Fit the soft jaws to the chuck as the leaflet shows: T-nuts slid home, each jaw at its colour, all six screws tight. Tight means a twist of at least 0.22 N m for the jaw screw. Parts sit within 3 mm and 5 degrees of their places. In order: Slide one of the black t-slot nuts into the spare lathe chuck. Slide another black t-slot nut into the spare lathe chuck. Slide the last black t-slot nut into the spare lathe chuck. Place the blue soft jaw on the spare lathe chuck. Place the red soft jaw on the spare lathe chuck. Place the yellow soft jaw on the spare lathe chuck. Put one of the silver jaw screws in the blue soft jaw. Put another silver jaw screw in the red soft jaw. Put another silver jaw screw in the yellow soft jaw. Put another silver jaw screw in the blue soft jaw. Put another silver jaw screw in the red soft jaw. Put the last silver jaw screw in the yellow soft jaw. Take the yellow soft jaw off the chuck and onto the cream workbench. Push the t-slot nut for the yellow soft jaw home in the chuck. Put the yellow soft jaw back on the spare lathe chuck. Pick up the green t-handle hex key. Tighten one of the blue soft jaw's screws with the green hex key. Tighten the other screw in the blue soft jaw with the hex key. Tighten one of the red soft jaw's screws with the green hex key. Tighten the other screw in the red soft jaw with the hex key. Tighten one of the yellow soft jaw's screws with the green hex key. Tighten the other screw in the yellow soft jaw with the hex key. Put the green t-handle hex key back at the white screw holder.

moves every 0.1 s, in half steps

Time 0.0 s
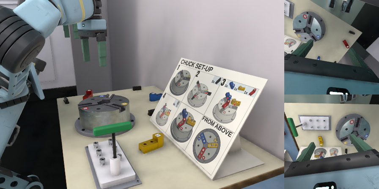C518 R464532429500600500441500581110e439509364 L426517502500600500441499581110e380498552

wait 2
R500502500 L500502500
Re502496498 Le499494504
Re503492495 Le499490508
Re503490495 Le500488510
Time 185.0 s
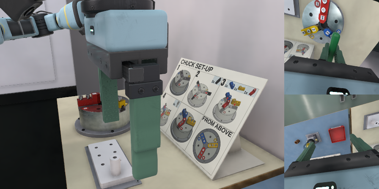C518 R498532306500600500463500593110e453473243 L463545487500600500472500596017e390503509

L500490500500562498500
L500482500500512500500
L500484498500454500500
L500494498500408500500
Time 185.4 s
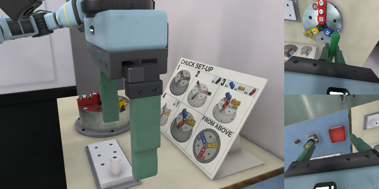C518 R498532306500600500463500593110e453473243 L463542487500600500464500593017e390502509

L500500500500390500500
L500500500498386500500e498494500
L502500500498384500500
L502498500498384500500
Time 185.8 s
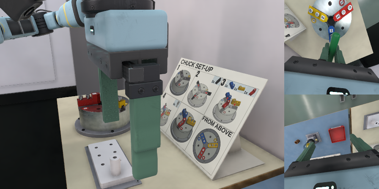C518 R498532306500600500463500593110e453473244 L463542487500600500405500532017e390502509

L500500500498386500500
L500500500500386500500e500494500
L500498500500384500500
L502498500498384500500
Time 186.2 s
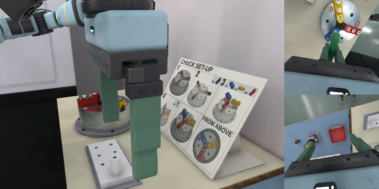C518 R498532306500600500463500593110e453474243 L463542487500600500415500447017e390501509

L502500500498384500500
L500500500498384500500e500494498
L500500502498386500500
L500498502500386500500
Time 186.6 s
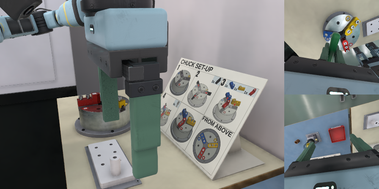C518 R498532306501600500463500593110e453473244 L463542487501600500487500401017e390500509

L500502500498384502500
L500498500498384500500
L500500500500384500500e498492500
L498500500500384502500
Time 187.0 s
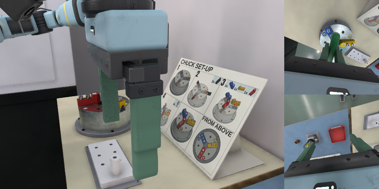C518 R498532306500600500463500593110e453473244 L463543487500600500569500428017e390500509

L498498500498384502500
L500498500498386500500
L500500500500386500500
L498502500500384500500e496494501
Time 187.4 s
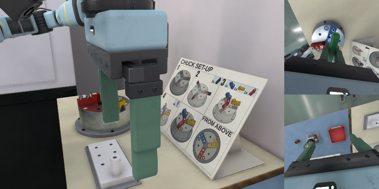C518 R498532306500600500463500593110e453473244 L463543487500600500600500507017e390500509

L498504500498384500500
L498504500498392500500
L500504500498434500500
L500504500500478500500
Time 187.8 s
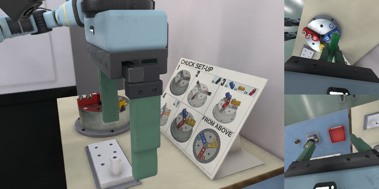C518 R498532306500600500463500593110e453473244 L463544487500600500576500564017e389500509

L500506500500496500500
L500508500
L500506500
L500502500500500500500
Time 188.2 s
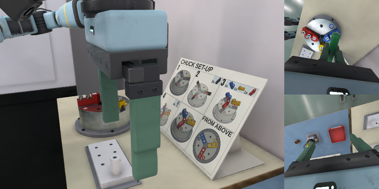C518 R498532306500600500463500593110e453473244 L463545487500600500576500565017e389500509

hold
hold
L500500500500548500500
L500500500502598500500e500498500
L502500500502614500500
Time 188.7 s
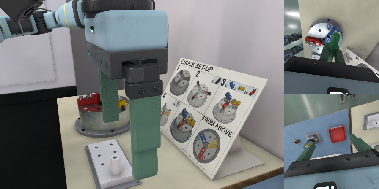C518 R498532306500600500463500593110e453473244 L463545487500600500597500523017e389500509

L502500500500614500500
L502500500500616500500
L500500500500616498500e498498500
L500500498500616498500
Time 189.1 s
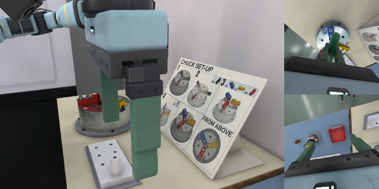C518 R498532306500600500463500593110e453473244 L463545487500600500579500439017e390500509

L500500498502616498500
L500500498502616500500
L502500500500614500500
L500500500500614500500e502498500
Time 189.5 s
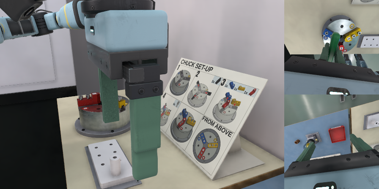C518 R498532306500600500463500593110e453473244 L463545487500600500503500400017e390502509

L500500498500616500500
L500500498500616500500
L500500498500616500500
L500500498500616500500e498498500
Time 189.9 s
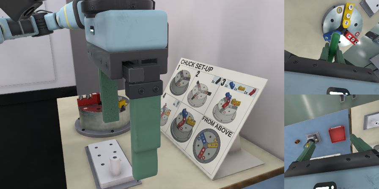C518 R498532306500600500463500593110e453473243 L463545487500600500424500435017e390502509

L498500500500616498500
L498500500500616498500
L500500500500616500500
L500500500502616500500
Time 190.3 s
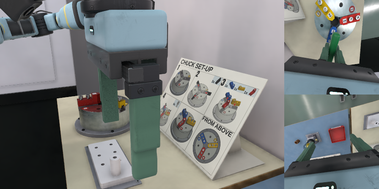C518 R498532306500600500463500593110e453473243 L463545487500600500402500518017e390502509

L500500500502614500500e500496500
L500500500500614500500
L500500500500616500500
L500500500500616498500
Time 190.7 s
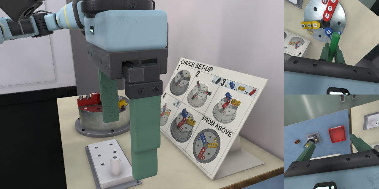C518 R498532306500600500463500593110e453473243 L463545487500600500451500587017e390502509

L500498500500608498500
L500490500500566498500
L500482498500514500500
L500484498500454500500e500486498
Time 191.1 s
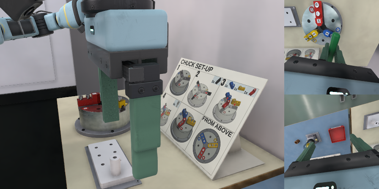C518 R498532306500600500463500593110e453473243 L463543487500600500482500598017e390503509

L500494500500408500500e498488498
L500498500500390500500
L500502500498386500500
L502500500498384500500
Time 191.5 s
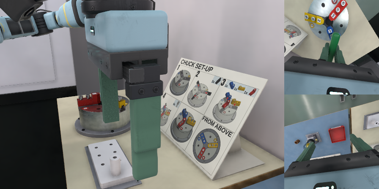C518 R498532306500600500463500593110e453473244 L463543487500600500415500552017e390501509

L502498500498384500500
L502500498500386500500e500494500
L500500500500386500500
L500498500498384500500
